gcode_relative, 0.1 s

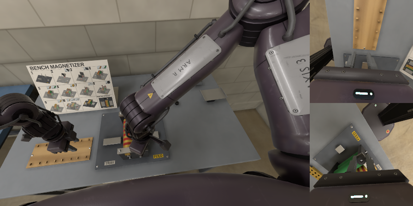R 293 15 976, -1 0 -100, -86 51 1, 26. L 349 328 943, 0 0 -100, 100 2 0, 33. Base. Camera 127 -6 1510, 58 -7 -81, -12 -99 0

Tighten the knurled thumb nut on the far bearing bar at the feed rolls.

T1 G91 G1 X-0.6 Y-0.8 Z-0.1 A0.1 B0.0 C-11.4 S0.3
